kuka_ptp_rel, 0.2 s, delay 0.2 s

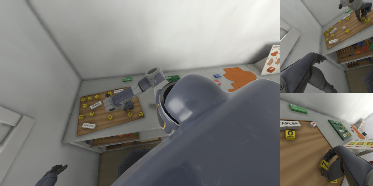R joints 39 64 -116 88 48 -100 158, 408 -257 29, 0 0 -100, -8 -100 0, 25, tips 15 27 124, 24 67 125, 7 67 125, -10 40 66, -22 39 60. L joints 23 -27 5 142 27 -88 -40, 280 211 153, 0 0 -100, -94 33 0, 96, tips 15 12 123, 21 -106 124, 4 -106 125, -13 -107 122, -28 -104 102. Torso joints 632. Base. Head -47 52. Camera 84 -55 706, 42 -45 -79, -73 -69 0

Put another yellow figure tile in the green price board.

R: PTP_REL {A1 0.48, A2 0.73, A3 0.70, A4 1.43, A5 0.44, A6 -1.16, A7 -0.06}
R: GRIP(5.4)
R: SET_thumb({thumb_x 0.0, thumb_y 2.8, thumb_z -2.0})
R: SET_index({index_x -0.1, index_y -2.3, index_z -0.4})
R: SET_middle({middle_x -0.3, middle_y -2.0, middle_z -1.1})
R: SET_ring({ring_x 0.1, ring_y -0.1, ring_z -2.5})
R: SET_little({little_x 0.3, little_y -0.5, little_z -2.0})
